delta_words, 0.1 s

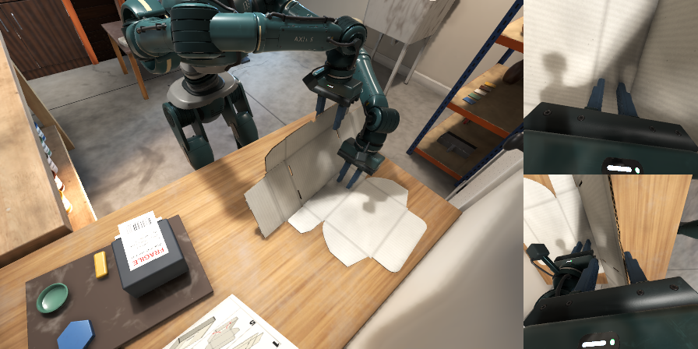R 201 429 535, 6 100 -7, -70 9 71, 46. L 284 593 458, -17 97 -19, -71 1 70, 23. Base. Camera 610, 4 78 62, 100 -5 0

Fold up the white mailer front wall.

R right 6 up 2 near 6 tipaway 1 tipleft 1 close 1 L left 3 down 12 away 3 tipaway 1 open 1 B500500500
